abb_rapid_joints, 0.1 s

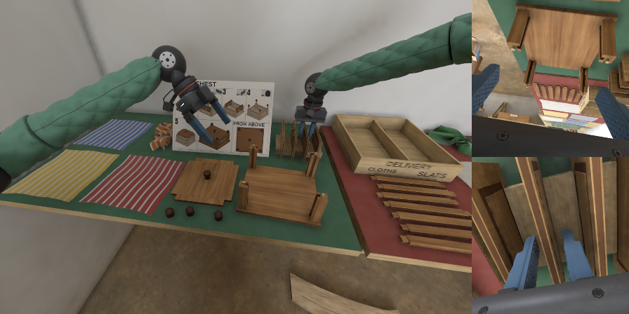R joints -52 138 32 93 119 -61 47, 835 -397 72, 0 0 -100, 30 95 0, 28. L joints 80 35 -64 109 115 -83 -43, 660 -25 224, -31 -55 -78, 88 -48 0, 110. Torso joints 530. Camera 150 -13 503, 79 -10 -60, -13 -99 0
T_ROB_R: MoveAbsJ [-51.8,138.3,31.8,93.4,119.2,-60.7,46.9], vmax, fine, tool0;
T_ROB_R: g_MoveTo 28.0;
T_ROB_L: MoveAbsJ [79.8,34.5,-64.4,108.6,115.3,-83.4,-43.5], vmax, fine, tool0;
T_ROB_L: g_MoveTo 110.0;
Set_torso [529.5];

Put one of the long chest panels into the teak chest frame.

T_ROB_R: MoveAbsJ [-52.2,138.3,31.7,93.4,119.0,-60.2,47.0], vmax, fine, tool0;
